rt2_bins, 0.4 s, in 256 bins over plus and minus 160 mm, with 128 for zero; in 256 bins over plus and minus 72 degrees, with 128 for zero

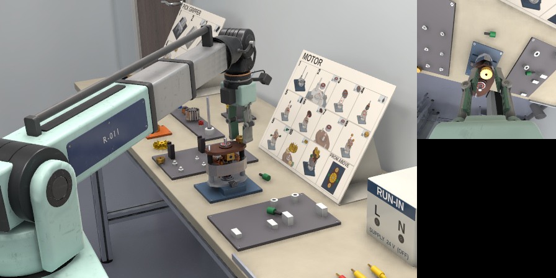R 631 449 130, 0 0 -100, 36 -93 1, 33. Base. Camera -27 -997 729, 34 87 -36, 92 -39 -6

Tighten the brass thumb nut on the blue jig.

0 128 128 128 128 128 128 254 128 128 128
